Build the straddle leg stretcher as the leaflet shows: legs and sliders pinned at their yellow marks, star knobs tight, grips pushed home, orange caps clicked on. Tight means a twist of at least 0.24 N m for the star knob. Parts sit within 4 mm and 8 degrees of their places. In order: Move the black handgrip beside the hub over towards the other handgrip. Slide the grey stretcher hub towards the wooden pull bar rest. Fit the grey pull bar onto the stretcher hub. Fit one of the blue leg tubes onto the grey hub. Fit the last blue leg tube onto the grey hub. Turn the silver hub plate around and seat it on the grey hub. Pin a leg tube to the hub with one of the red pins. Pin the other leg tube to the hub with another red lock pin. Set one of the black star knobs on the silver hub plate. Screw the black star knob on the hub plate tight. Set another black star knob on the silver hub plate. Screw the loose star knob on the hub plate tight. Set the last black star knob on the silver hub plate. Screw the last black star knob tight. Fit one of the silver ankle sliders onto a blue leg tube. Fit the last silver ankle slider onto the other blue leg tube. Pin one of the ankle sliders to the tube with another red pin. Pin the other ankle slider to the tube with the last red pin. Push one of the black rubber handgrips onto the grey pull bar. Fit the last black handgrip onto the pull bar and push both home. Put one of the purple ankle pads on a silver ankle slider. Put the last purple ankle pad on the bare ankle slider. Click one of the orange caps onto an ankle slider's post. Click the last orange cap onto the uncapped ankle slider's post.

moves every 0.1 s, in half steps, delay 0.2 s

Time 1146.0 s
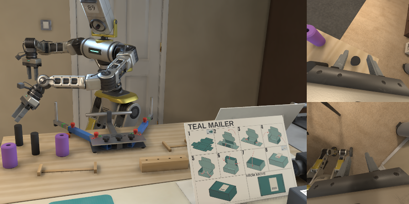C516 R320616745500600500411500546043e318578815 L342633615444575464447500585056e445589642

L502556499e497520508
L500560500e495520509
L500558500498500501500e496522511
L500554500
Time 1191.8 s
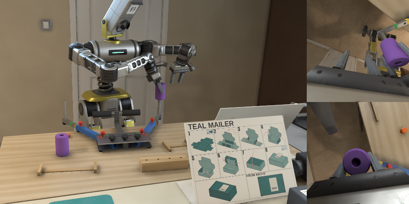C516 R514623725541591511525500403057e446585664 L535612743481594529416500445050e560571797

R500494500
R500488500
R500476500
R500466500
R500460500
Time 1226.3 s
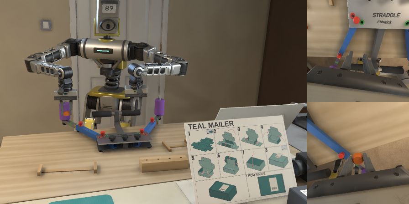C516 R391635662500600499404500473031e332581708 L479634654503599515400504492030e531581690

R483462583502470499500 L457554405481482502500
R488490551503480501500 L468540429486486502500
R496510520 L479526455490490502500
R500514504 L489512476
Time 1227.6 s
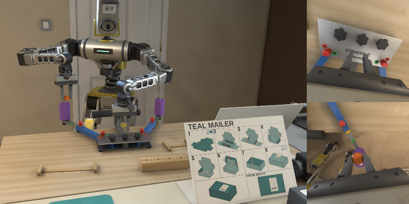C516 R386626682500600500413500450031e322578716 L468649629500600501403500475030e516588682

R480506533 L499528498
R481512531 L499528498
R489514518 L499522498
R494514507 L500514500
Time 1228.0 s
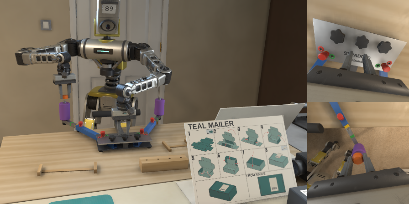C516 R382627688501600499413500450031e317579722 L468654628500600500403501475030e514590682

R500516500
R502516499
R501516497
R499514498
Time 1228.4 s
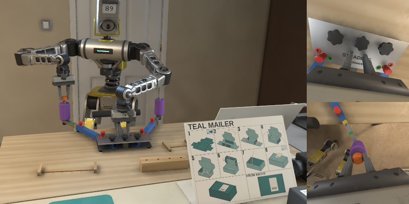C516 R381630690501600499413500450031e317580723 L468655628500600500403500475030e514590682

R499514498
R500518500
R500518500
R500520500
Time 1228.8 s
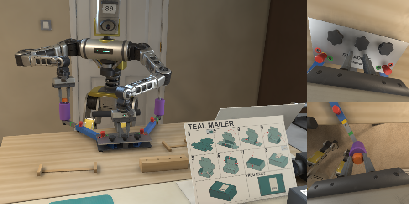C516 R381633690501600499413500450031e317581723 L468655628500600500403500475030e514590682

hold
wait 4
R500510500
R500504500
R500496500
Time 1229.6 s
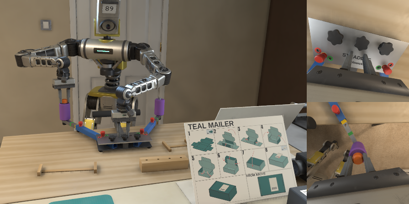C516 R381633690501600499413500450031e317581723 L468655628500600500403500475030e514590682

R500490500
R500490500499500498500
R502494499499500498500
hold
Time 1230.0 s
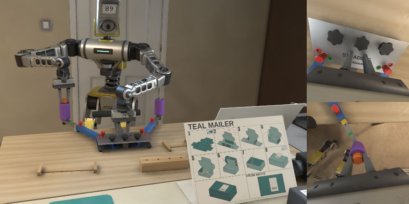C516 R381632690500600500413500451031e317581723 L468655628500600500403500475030e514590682

hold
hold
R501496497
R501498497500500500515
hold
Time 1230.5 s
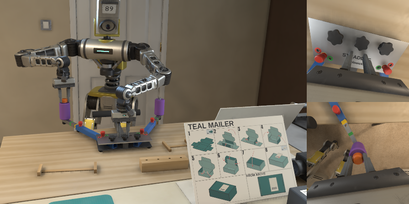C516 R381632690501600499413500451031e317581723 L468655628500600500403500475030e514590682

R500502500
hold
R500500500
R499484498 L500506500
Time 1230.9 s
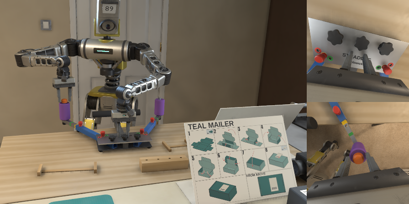C516 R381632690501600499413500451046e317581723 L468655628500600500403500475030e514590682

R499468498 L500496500e502490499
R500462500 L500476500
R500464500 L502456499
R500476500 L500446500
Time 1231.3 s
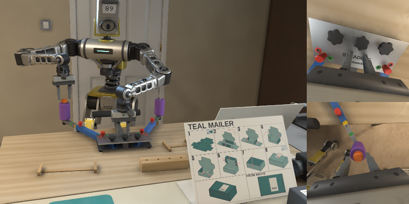C516 R381627690501600499413500451046e317578723 L468653628500600500403500475030e514589682

L501450502
L500462500
L500478500
L500490500
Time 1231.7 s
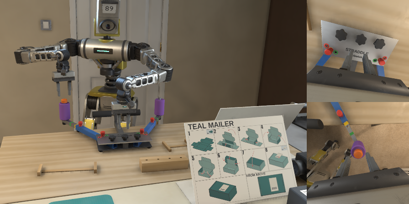C516 R381623690501600499413500451046e317577722 L468643628500600500403500475030e516585682

hold
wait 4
L499502498
hold
hold
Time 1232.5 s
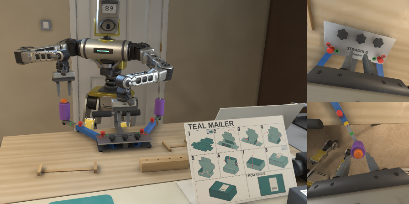C516 R381623690501600499413500451046e317577722 L468642628500600500403500475030e516584681

hold
R494486501500504500500 L516500506500496500500
R482472504500510500500 L533500514500494500500
R451462513500520500500 L560502525498490501500
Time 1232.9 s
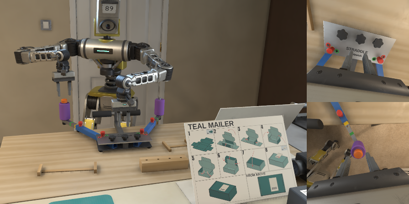C516 R381623690501600499413500451046e317577722 L468642628500600500403500474030e515584681

R418464522500528500500e451472575 L582502535498486501500
R396474528500532500500 L598500541500482500500
R386488530500532500500 L605500542500482500507
R388498529500532500500 L608504545503482501500
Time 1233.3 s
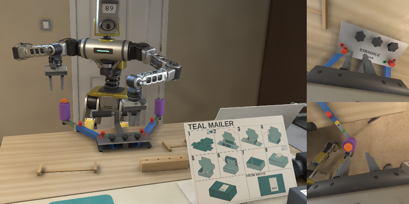C516 R368616693501600499406500466046e310573731 L482642634500600499406500466030e527584688

R397502525501530502500 L608502543503482501505
R422504518501522502500 L608502543500480500500
R450504512501514502500 L607504546500480500506
R477502506 L607502546500482500500
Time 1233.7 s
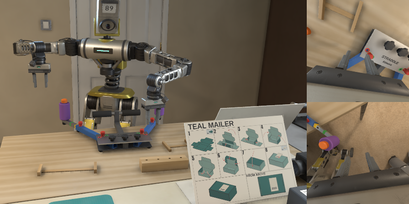C516 R345615698501600499401500488046e302571754 L506643644500600500412500453042e543581702

L608502543500482500500
L608502543502482499500
L608502543502482499500
L601502542500482500500
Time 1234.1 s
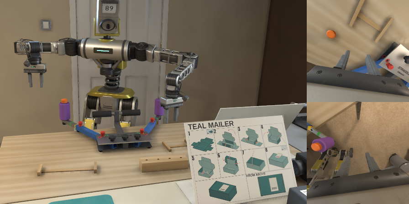C516 R341616700500600499400500492046e301570760 L532643655500600500420500440048e554573722

L593502539500482500500
L568502528500488500500
L542500516500492500500
L519500509
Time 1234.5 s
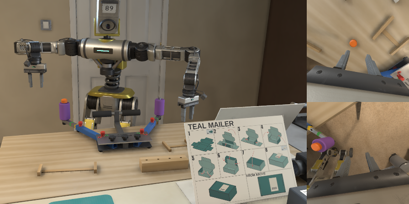C516 R341616700500600499400500492046e301570760 L551643663500600499428499431048e557567732

hold
L500500500
hold
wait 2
L499508498
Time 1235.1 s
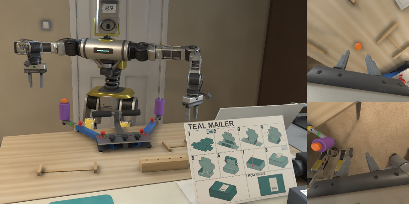C516 R341616699500600499400500492046e301570760 L553643664500600500429500429048e558566733

L499518498
L500534500502502499500
L500546500
L499556498
L499560498
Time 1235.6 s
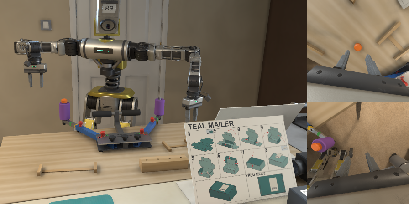C516 R341616699500600499400500492046e301570760 L553649664500600500429500430048e557568731

L500560500
L500552500
L500538500
L500522500
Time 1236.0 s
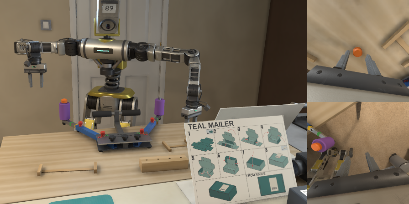C516 R341616699500600499400500492046e301570760 L553660664500600501429500430048e556572728

L500510500
L500504500
hold
hold
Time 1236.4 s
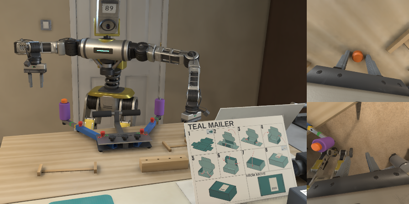C516 R341616699500600499400500492046e301570760 L553666664500600500429500430048e556574726

L500498500500500500460
L500498500500500500460
L500500500500500500460
L500500500500500500490
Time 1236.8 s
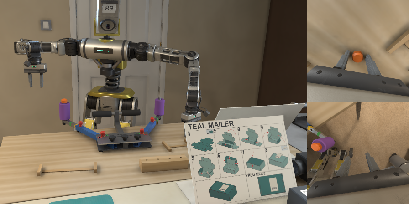C516 R341616699500600499400500492046e301570760 L553666664500600500429500430033e556574726

L500500500500500500490
L500500500500500500490
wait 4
L500490500
L500478500
L497456499
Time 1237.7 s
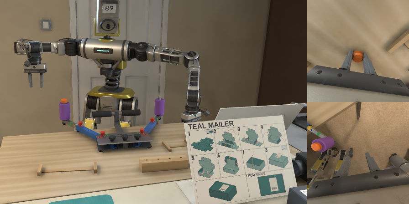C516 R341616699500600499400500492046e301570760 L553666664500600501429501430031e556574726

L491438500500506500500
L460426505500524500500
L426420507500540500500
L406422510500546500500
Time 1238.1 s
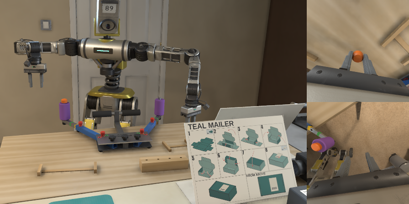C516 R341616699500600499400500492046e301570760 L552655664500600500426500433031e557570729

L399428511501548502500
L398432512503548501500
L398434512503548501500
L395434511500548500500
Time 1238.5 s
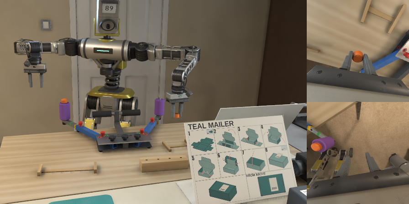C516 R341616700500600499400500492046e301570760 L528637666500600500406500466031e557567731

L393436511500548500500
L397440510501546502500
L407446509501542502500
L431460507500532500500
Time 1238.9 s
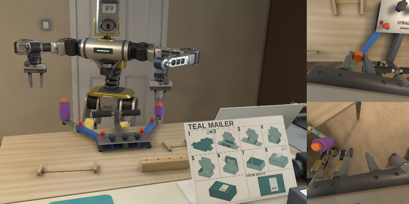C516 R341616700500600499400500492046e301570760 L508624668501600500400501497031e555570725

L456476505500520500500
L478490501e493500484
Le498494495
L500500500
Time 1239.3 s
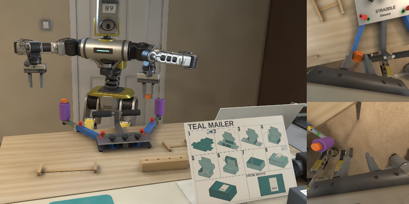C516 R341616699500600499400500492046e301570760 L495617669500600500402500518031e551574714

R500500500 L501500502500502500500
hold
hold
hold
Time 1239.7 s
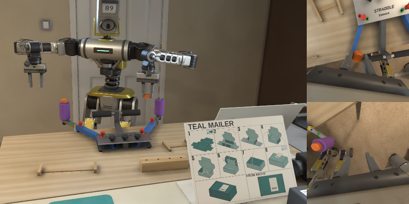C516 R341616699500600499400500492046e301570760 L495616670500600500402500519031e551573714

B500500505
B500500514
B500500524
B500500533
R502500499 B500500542
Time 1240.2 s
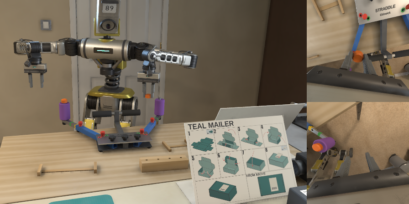C516 R342616697500600499401500489046e302570755 L498616671500600500401500516031e553573718

B500500550
L503500501 B500500558
L503500501500498500500 B500500564
B500500570
